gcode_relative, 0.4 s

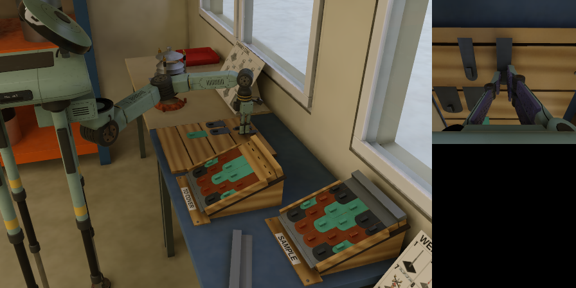R 857 52 40, 0 0 -100, -6 -100 0, 11. Base. Camera 169 -1491 942, 29 81 -50, 94 -34 0

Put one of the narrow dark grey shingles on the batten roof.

G91 G1 X-33.8 Y-45.5 Z49.1 A-0.3 B-2.5 C0.0 S0.5
